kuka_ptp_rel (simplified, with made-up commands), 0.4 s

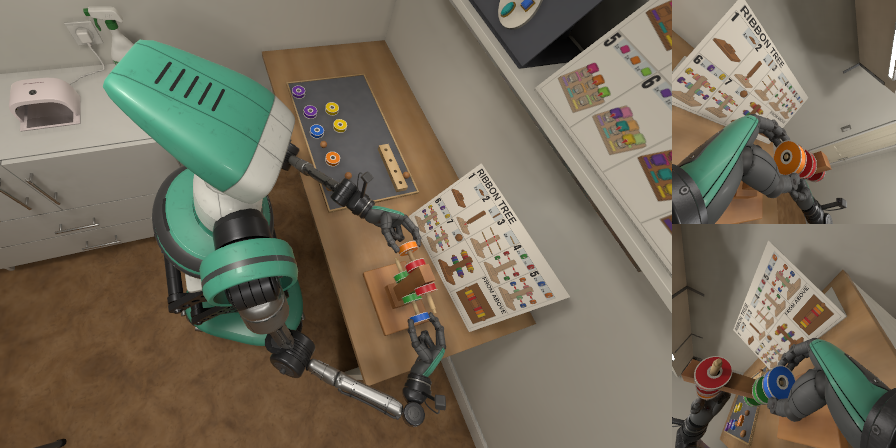R joints 17 26 42 85 102 -95 27, 457 -393 931, 2 100 5, 98 -1 -20, 47, tips 16 15 125, 24 76 126, 6 77 126, -10 42 56, -22 42 51. L joints 44 12 -56 116 10 -39 127, 456 -207 1027, 2 -100 4, -98 -1 20, 47, tips 15 -15 124, 24 -77 125, 7 -77 125, -10 -43 56, -22 -42 51. Torso joints 199. Base. Camera 92 -413 1783, 24 37 -90, 94 -30 13

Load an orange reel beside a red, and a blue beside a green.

R: PTP_REL {A1 -0.49, A2 -1.01, A3 -0.40, A4 1.69, A5 -0.37, A6 0.76, A7 0.55}
R: GRIP(31.9)
L: PTP_REL {A1 0.31, A2 -1.99, A3 -0.37, A4 -1.57, A5 -0.85, A6 -0.27, A7 -0.07}
L: GRIP(32.0)
